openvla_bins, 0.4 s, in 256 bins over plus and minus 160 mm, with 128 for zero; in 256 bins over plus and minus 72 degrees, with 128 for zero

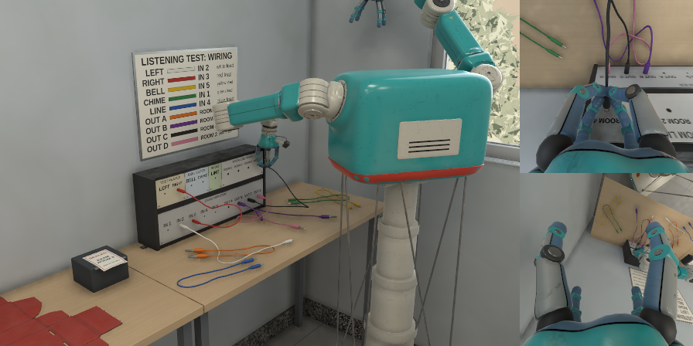R 404 -567 1868, -12 91 39, -91 5 -40, 126, tips 0 -73 123, 72 0 123, 0 72 123, -72 0 123. L 26 -33 1937, -7 93 36, 6 37 -93, 6, tips 0 6 120, 7 0 121, 0 -13 123, -14 0 123. Base. Camera 1485, -1 -96 -29

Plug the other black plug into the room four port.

128 128 128 128 128 128 255 128 128 128 128 128 128 128 128 128 128 128 128 118 125 137 130 127 130 0 128 128 128 128 128 128 128 128 128 128 128 128 128 128 128
